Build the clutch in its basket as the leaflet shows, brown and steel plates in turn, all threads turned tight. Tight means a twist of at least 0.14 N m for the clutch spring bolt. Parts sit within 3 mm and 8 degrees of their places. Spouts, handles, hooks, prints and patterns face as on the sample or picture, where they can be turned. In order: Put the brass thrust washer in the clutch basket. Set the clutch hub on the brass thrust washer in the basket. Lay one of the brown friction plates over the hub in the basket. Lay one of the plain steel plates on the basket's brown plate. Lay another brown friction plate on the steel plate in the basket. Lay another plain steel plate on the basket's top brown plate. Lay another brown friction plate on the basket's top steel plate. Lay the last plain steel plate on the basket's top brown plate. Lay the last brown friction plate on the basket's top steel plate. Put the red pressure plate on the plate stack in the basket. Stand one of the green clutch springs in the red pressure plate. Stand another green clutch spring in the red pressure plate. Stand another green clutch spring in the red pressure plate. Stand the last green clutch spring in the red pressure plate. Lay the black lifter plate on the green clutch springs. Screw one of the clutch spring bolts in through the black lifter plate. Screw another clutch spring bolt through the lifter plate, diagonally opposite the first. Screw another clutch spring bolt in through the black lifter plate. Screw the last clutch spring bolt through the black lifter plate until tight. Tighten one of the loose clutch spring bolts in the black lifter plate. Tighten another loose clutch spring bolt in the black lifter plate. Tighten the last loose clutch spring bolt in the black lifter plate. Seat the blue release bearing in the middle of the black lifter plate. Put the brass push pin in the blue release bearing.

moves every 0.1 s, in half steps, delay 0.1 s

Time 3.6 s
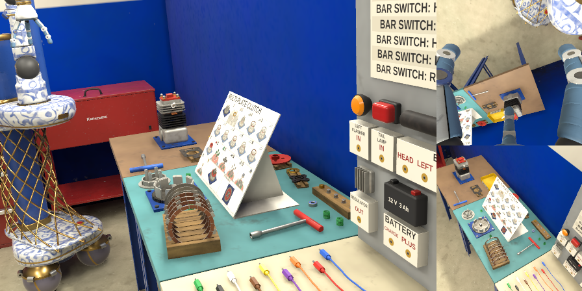C515 R302514763500600499559501581142t500418647i571541647m429541647e264464834

B515477511
B518474513
B520471514
B522468515
B523465517
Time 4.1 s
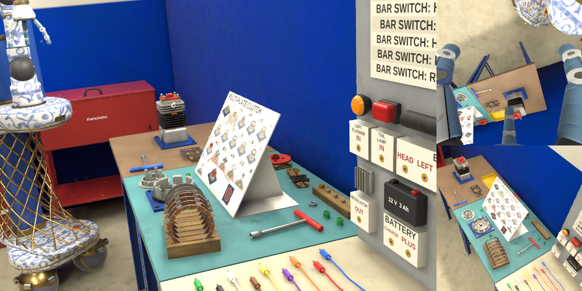C515 R306514749500600499555501583142t500418647i571541647m429541647e265464820

B525462519
B527460520
B530457521
B531455522
B532453523
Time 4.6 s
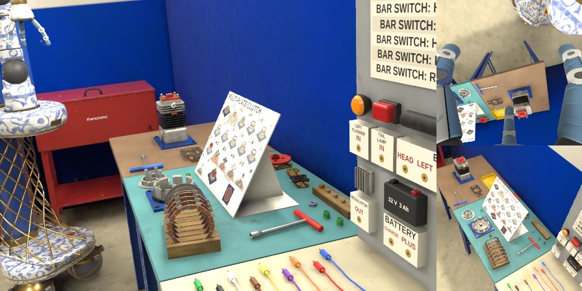C515 R312514728500600499549501587142t500418647i571541647m429541647e266464797

B533451524
B535448525
B537446526
B539444527
B540443528
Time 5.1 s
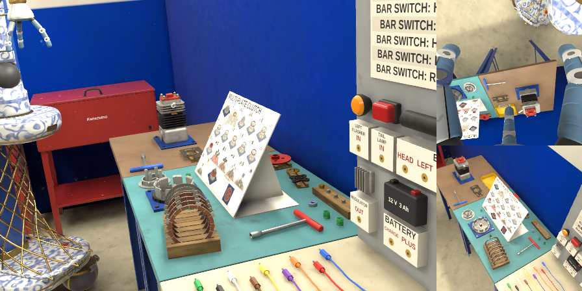C515 R322514702500600499541501591142t500418647i571541647m429541647e270464767

B541441529
B541440530
B542439530
B543438531
B544437531
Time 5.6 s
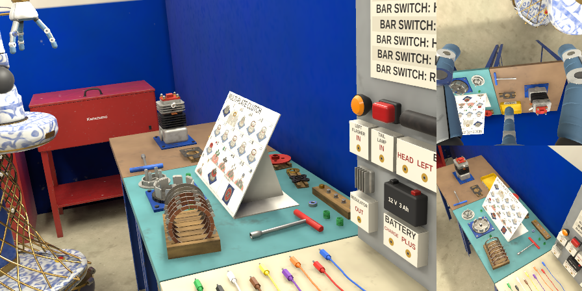C515 R337514673500600499531501595142t500418647i571541647m429541647e278464732

B544437531
B545436531
B545435532
B545435532
B545434532
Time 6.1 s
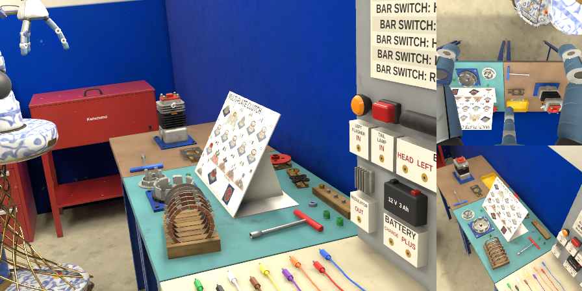C515 R356514643500600499520501598142t500418647i571541647m429541647e291464695

B546434532
B546435532
B545436532
B545435532
B545435532
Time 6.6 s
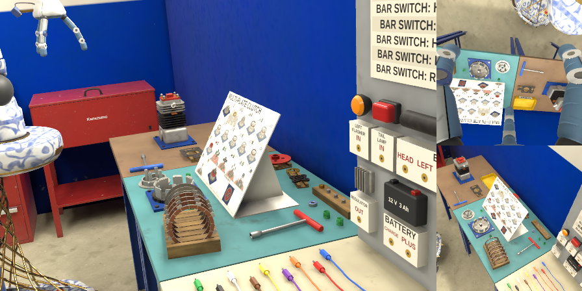C515 R379514616500600499509501600142t500418647i571541647m429541647e308464660

B544436531
B543438530
B542439530
B541440530
B540442529
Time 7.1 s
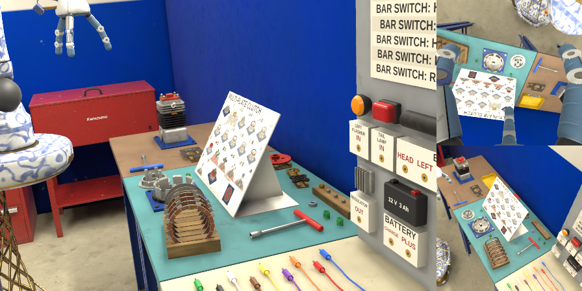C515 R404514591500600499498501600142t500418647i571541647m429541647e329464627

B540443528
B538445527
B536447526
B535448525
B534451524
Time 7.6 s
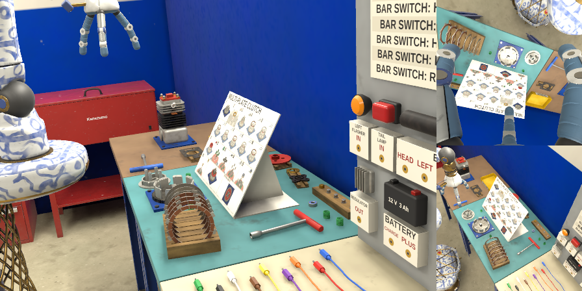C515 R428514573500600499488501599142t500418647i571541647m429541647e350464601

B533453523
B531455522
B529458521
B527460520
B525463518
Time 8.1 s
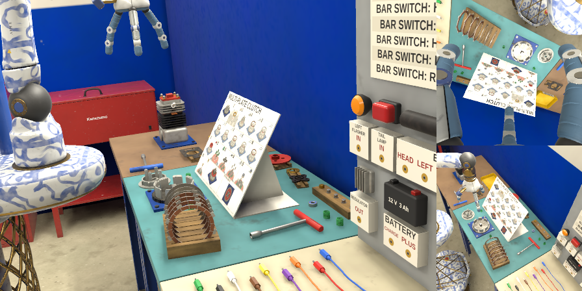C515 R450514559500600500480500598142t500418647i571541647m429541647e370464580

B523465517
B521468515
B519471514
B517474512
B515478511
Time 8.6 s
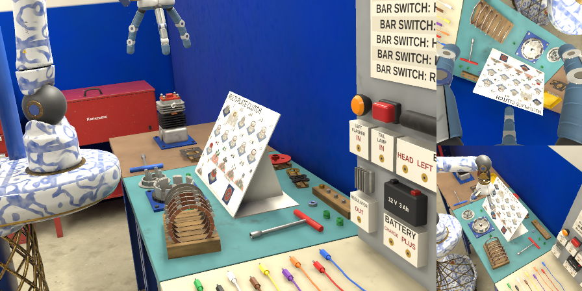C515 R465514551500600500474500597142t500418647i571541647m429541647e385464567

B514480510
B512483508
B509487506
B506490505
B504493504
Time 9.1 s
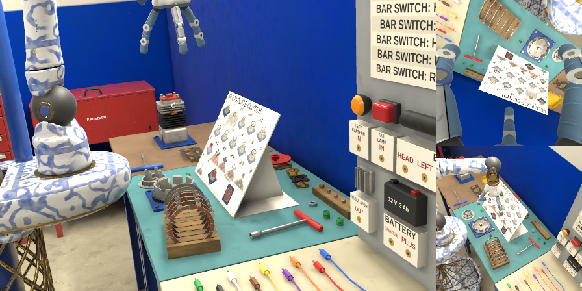C515 R474514547500600500471500596142t500418647i571541647m429541647e394464560

hold
hold
hold
hold
hold
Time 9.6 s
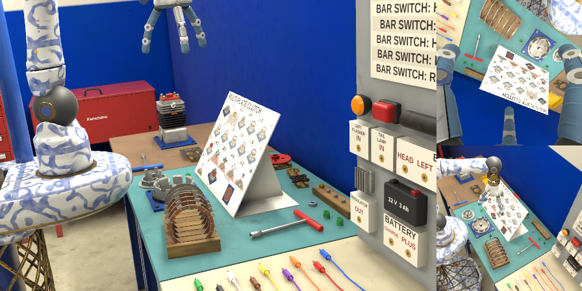C515 R475514547500600500471501596142t500418647i571541647m429541647e396464558

hold
hold
B503500500
B512501500
B524502500
B532502500
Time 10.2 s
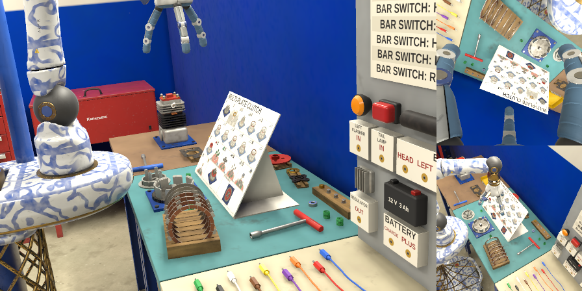C515 R476514547501600500471501596142t500418647i571541647m429541647e397464559

B535502500
B532502500
B524502500
B513501500
hold
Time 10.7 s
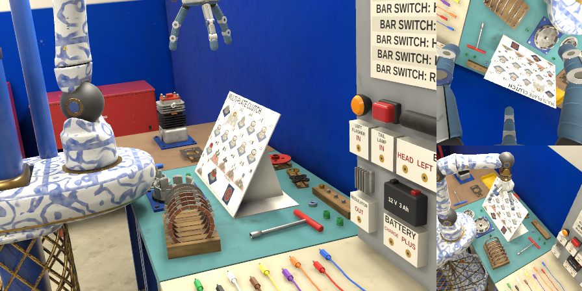C515 R492515553500600499471501596142t500418647i571541647m429541647e412464565

hold
hold
hold
R500484500t500501500i499500500m501500500
R500464500t500507500i494497500m506497500
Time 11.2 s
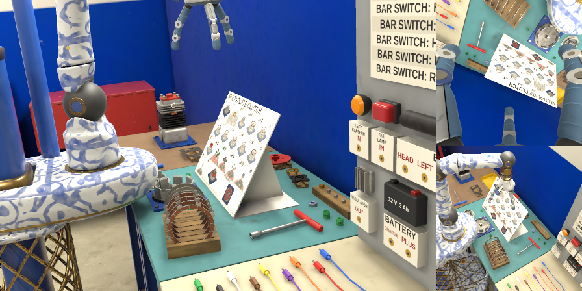C515 R492514553500600500471501596142t500418647i571541647m429541647e413464565

R502436499t500512500i490494500m510494500
R503418503t500511500i491494500m509494500
R509426510500496500500t500509499i491495499m509495499
R516450520500492500500t500506500i491495500m509495500
R530494537501488502500t500505500i490495500m510495500
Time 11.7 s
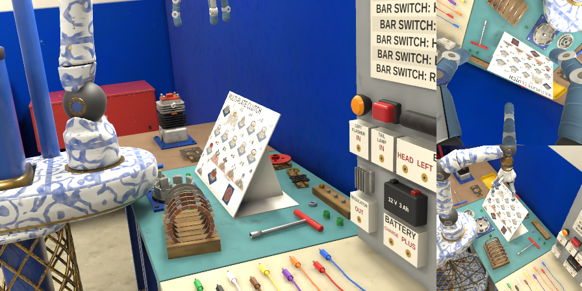C515 R493499554501600499470501595120t500432647i559534647m441534647e417464565

R540532551501484502500t500505500i490494500m510494500
R547560559500480500500t500507500i490494500m510494500
R548572563500478500500t500508500i490494500m510494500
R549576565502478499500t500508500i490494500m510494500
R551578564502478499500t500508500i490494500m510494500
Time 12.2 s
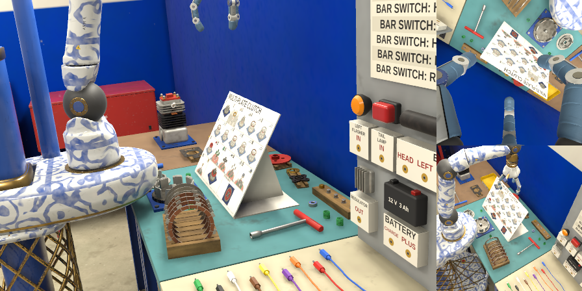C515 R503507567500600499456501590091t500441647i545526647m456526647e425465566

R551578564501478498500t500508500i490494500m510494500
R551578564501478498500t500508500i491495500m509495500
R551578564501478498500t500511500i495497500m505497500
R551578564499478498500t500512500i496498500m504498500
R551578564499478498500t500512500
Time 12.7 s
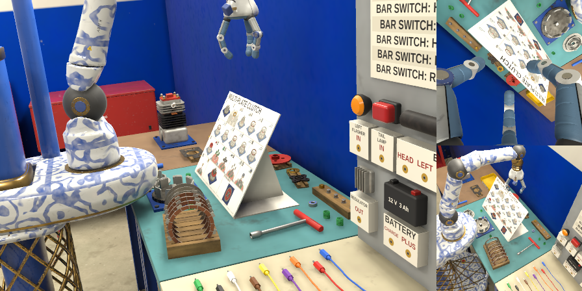C515 R516527583500600500439500579062t500454647i531518647m469518647e437468569

R551578566502476499500t500506499i490494497m510494497
R551578564502478499500t500502500i499500500m501500500
R551578564501478498500t500501500i501501500m499501500
R551578564501478498500
R552578564501478498500
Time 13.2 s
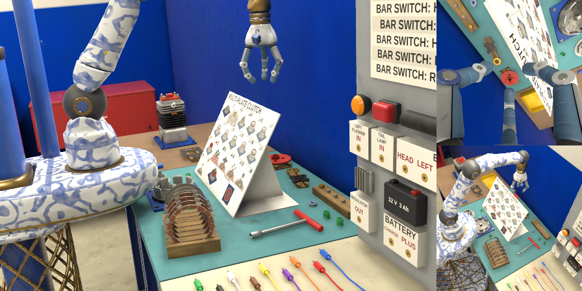C515 R529547600499600500424500565049t500465647i527516646m473516646e453477574

R553578566501478498500
R551578564501478498500i501500500m499500500
R548578563499478498500
R549580558499478498500
R540582549502482499500
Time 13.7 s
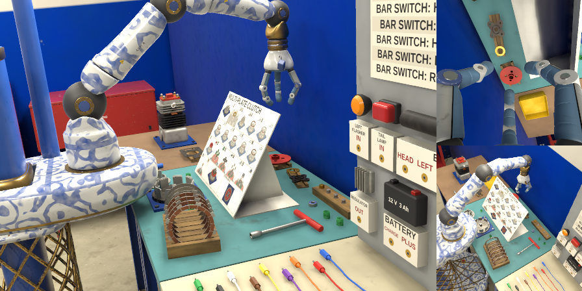C515 R542568617499600499413500549052t500466647i529517646m471517646e470493583

R529586535502488499500
R518588520501494498500
R509592510
R501594502
R500594500
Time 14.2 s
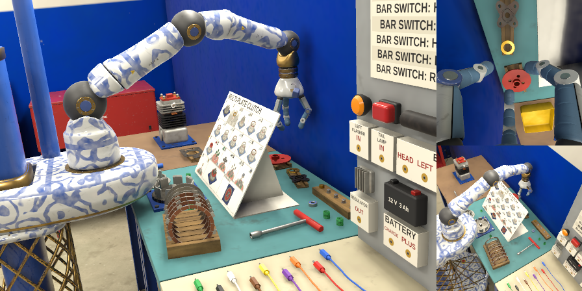C515 R549590625499600500408499540052t500466647i529517646m471517646e480509589

R499592498
R499586498
R499564498
R500540500
R500518500
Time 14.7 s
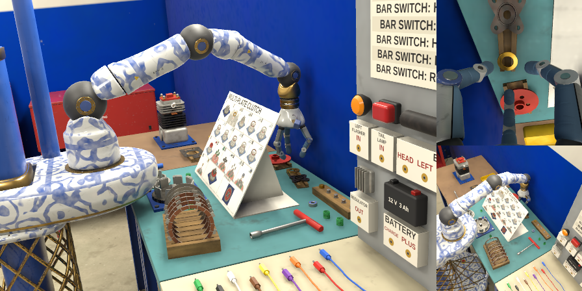C515 R549613625499600500408499540052t500466647i529517646m471517646e484518591

R500506500
hold
R500500500500498500500
hold
hold
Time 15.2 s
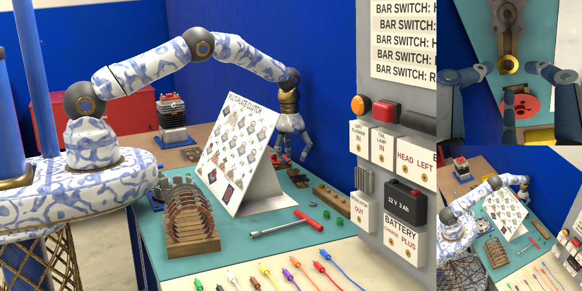C515 R549615625500600500408500540052t500466647i529517646m471517646e484519591

R500506500
R502516499500502500500
R502530499
R504538499
R502538499
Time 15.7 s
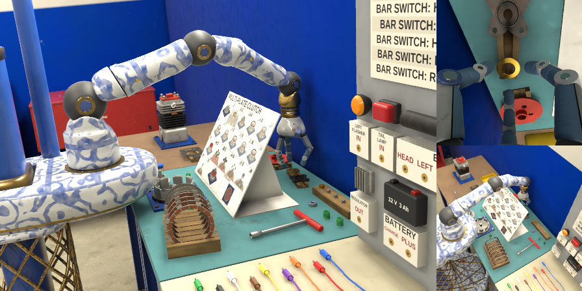C515 R549620625500600500408500540052t500466647i529517646m471517646e485522591

R502528499t500503500i498499500m502499500
R500518500t500502500
R500510500t500505498i493496498m507496498
Rt500501500i500500501m500500501
Rt500503499i497498499m503498499
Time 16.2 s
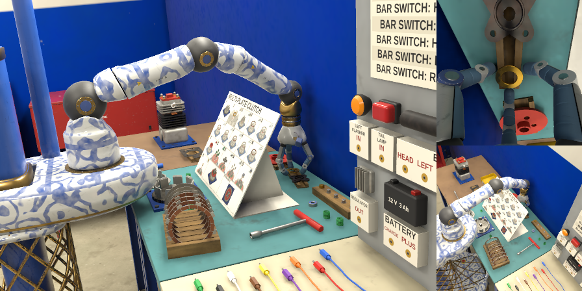C515 R550625625500600500408500540044t500469646i526515646m474515646e486526592

R499500498t500500501i500500501m500500501
Rt500503500i496498500m504498500
Rt500503501
Rt500504500i496498500m504498500
Rt500501500i499499500m502499500
Rt500503499i494497498m506497498
Rt500506498i490494496m510494496
hold
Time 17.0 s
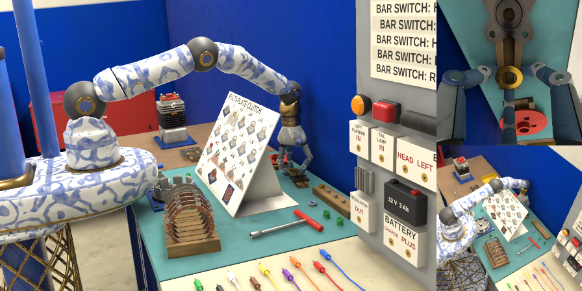C515 R550625625500600500408500540039t500472647i524514647m476514647e486526592

Rt500507497
Rt500506498i494496497m508496497
Rt500504499i495497498m506497498
Rt500504499
Ri495496498
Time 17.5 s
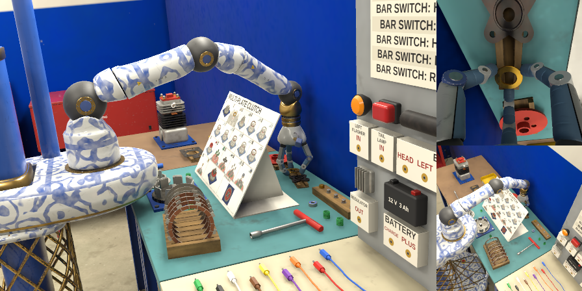C515 R550626625500600500408500540038t500472646i523513646m477513646e486526592

R500496500
R500484500
R500468500
R500438500
R498412501
R492398502
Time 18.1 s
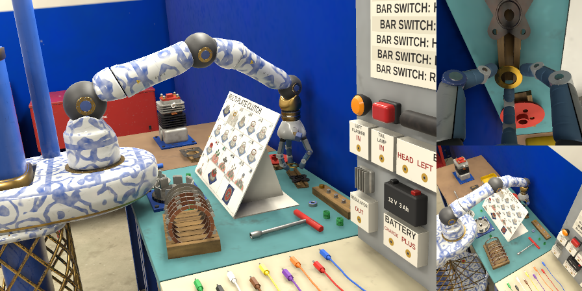C515 R550619625500600500408500540038t500472646i523513646m477513646e485522591

R484394501
R473394502t500506498i493496498m507495497
R465396500t500507497i492496497m508495496
R456398501
R452400500m508495497
